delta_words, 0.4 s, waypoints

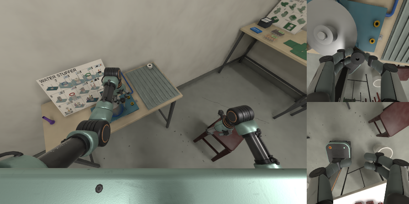R 347 684 227, 0 100 1, 100 0 7, 26, tips 0 -22 130, 12 21 131, -12 21 131. L -211 698 465, 0 100 0, 81 1 58, 25, tips 0 22 146, 12 -19 146, -12 -21 146. Base. Head 0 57. Camera 1654, 0 84 54, 100 0 0

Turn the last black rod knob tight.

R right 0 tipaway 0 open 1t500499501i500500500m500500500 L right 1 near 2 cw 51 close 17t500484494i500509497m500511497 B500500500
